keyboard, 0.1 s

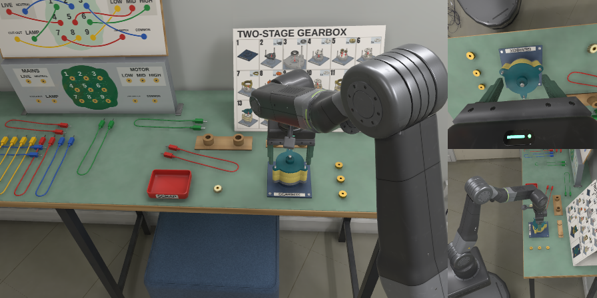R 109 781 714, 0 100 0, -100 0 9, 84. Base. Camera 861, -6 71 70, 100 8 0

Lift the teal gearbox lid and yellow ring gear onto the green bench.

> f4
